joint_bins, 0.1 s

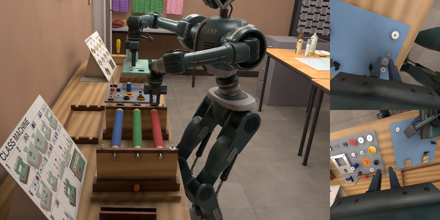R joints 102 75 -96 127 -84 93 -109, 350 -298 232, 0 1 -100, 33 94 1, 21. L joints 81 -6 -108 95 -101 74 -3, 306 -106 56, 0 0 -100, -96 27 0, 20. Torso joints 387. Base. Camera 921 1309 651, -40 -84 -37, -91 41 5

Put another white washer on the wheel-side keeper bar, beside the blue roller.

128 128 128 128 128 128 128 48 133 137 133 129 133 131 137 30 128 128 128 128
